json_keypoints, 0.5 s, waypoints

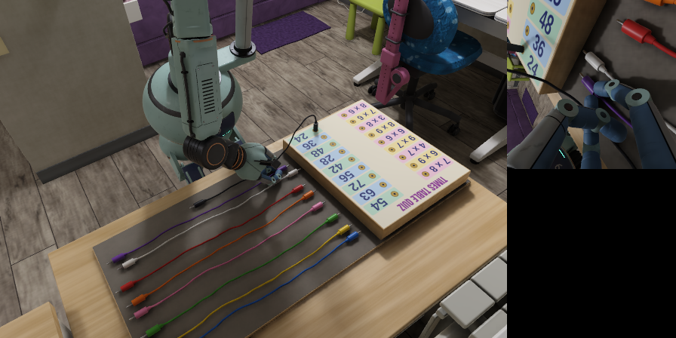R 352 14 30, 0 73 -69, 0 -69 -73, 19, tips 0 29 102, 10 6 147, -10 6 146. Base. Camera 948 -387 780, -61 34 -72, 54 84 -7
{"arm": {"points": [352.7, -73.7, 112.3, 352.3, 26.9, 44.0, 352.4, 0.1, 15.7], "thumb": [0.0, 28.7, 102.3], "index": [10.2, 5.8, 146.8], "middle": [-10.5, 5.6, 146.2]}, "base": [0.0, 0.0, 0.000]}

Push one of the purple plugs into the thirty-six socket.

{"arm": {"points": [353.0, -73.7, 103.2, 352.6, 27.1, 35.2, 352.6, -0.3, 6.3], "thumb": [0.0, 28.4, 102.2], "index": [10.2, 8.8, 147.1], "middle": [-9.0, 8.6, 148.2]}, "base": [0.0, -0.1, 0.000]}
